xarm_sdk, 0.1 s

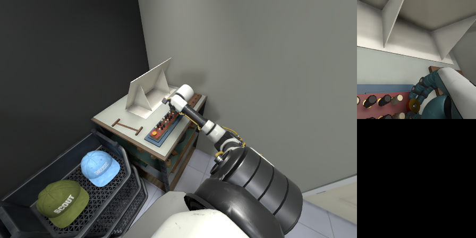R 494 -482 66, 0 -1 -100, 94 -34 0, 18, tips 15 30 124, 25 64 127, 6 62 126, -10 42 56, -22 42 51. Base. Head -46 45. Camera 64 -73 603, 48 -50 -72, -72 -70 1
arm.set_servo_cartesian([494.2, -481.7, 65.6, 180.0, 0.3, 70.0])
arm.set_gripper_position(161)
arm.move_thumb(14.8, 29.8, 124.3)
arm.move_index(24.5, 63.7, 126.6)
arm.move_middle(6.2, 62.4, 125.7)
arm.move_ring(-9.8, 42.2, 56.1)
arm.move_little(-21.9, 41.6, 50.8)
base.move(0.0, 0.0, 0.0)
head.move(-45.8, 44.6)

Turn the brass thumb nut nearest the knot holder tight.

arm.set_servo_cartesian([493.6, -482.4, 65.8, 180.0, 0.2, 94.5])
arm.set_gripper_position(224)
arm.move_thumb(13.9, 26.5, 124.1)
arm.move_index(23.5, 67.7, 125.6)
arm.move_middle(6.2, 66.4, 124.7)
arm.move_ring(-9.9, 42.4, 56.1)
arm.move_little(-21.3, 40.8, 51.6)
base.move(0.0, -0.1, 0.0)
